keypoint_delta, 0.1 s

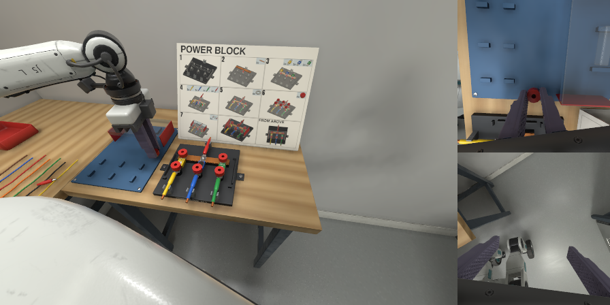R 408 179 16, 0 100 0, 69 0 -73, 128. L -232 331 334, -1 100 -1, -4 1 100, 23. Base. Camera 364, 0 71 70, 100 0 0

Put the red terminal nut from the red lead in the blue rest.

R500500500 L499505500503500478501500523 B500500500
